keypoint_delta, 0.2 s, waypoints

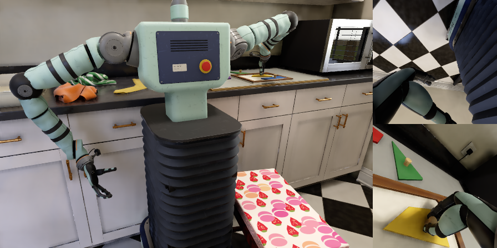R 477 250 1528, 1 100 4, 35 -4 94, 9, tips 13 25 105, 18 48 106, 3 46 106. L -281 531 749, 96 3 -27, 16 -87 46, 81, tips 13 10 103, 18 -89 104, 3 -89 105. Base. Camera 1201, 0 37 93, 100 0 0

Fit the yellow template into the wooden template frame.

R500493500504499509497500492t500508498i499494498m500500499 L500500500 B500500500
